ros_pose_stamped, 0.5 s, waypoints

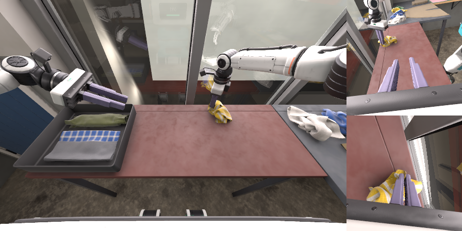R 621 -220 836, 11 -5 -99, 90 -42 12, 4. L 452 178 1006, 0 -89 -45, -100 0 0, 28. Base. Head 0 49. Camera 148 0 1281, 66 0 -75, 0 -100 0
right_pose: {position: {x: 0.6206, y: -0.2196, z: 0.8355}, orientation: {x: 0.842, y: 0.536, z: 0.033, w: 0.053}}
right_gripper: {position: 0.0044}
left_pose: {position: {x: 0.4519, y: 0.1783, z: 1.0059}, orientation: {x: 0.602, y: -0.602, z: 0.372, w: 0.370}}
left_gripper: {position: 0.0280}
base: {forward: 0.0000, left: 0.0000, turn_left: 0.000}
head: {pan: -0.002, tilt: 0.851}

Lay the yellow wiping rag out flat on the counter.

right_pose: {position: {x: 0.5524, y: -0.2132, z: 1.0199}, orientation: {x: 0.805, y: 0.581, z: 0.097, w: 0.071}}
right_gripper: {position: 0.0066}
left_pose: {position: {x: 0.4518, y: 0.1784, z: 1.0060}, orientation: {x: 0.602, y: -0.602, z: 0.372, w: 0.370}}
base: {forward: -0.0001, left: 0.0001, turn_left: 0.000}
